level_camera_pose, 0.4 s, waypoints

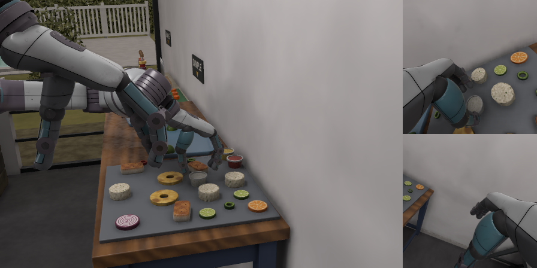R -139 184 466, 1 100 0, 100 -1 9, 119, tips 21 -14 152, 30 130 154, 6 130 155. L -20 428 969, 0 100 1, -90 0 -43, 62, tips 21 -17 153, 34 -99 154, 9 -99 154. Camera 496, -1 33 94, 100 3 0
R465546366501600500600499509119t500500500i500500500m500500500 L495607492500600501410500457062t500500500i500500500m500500500

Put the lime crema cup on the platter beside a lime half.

L495611493500600501410501457062i500501500
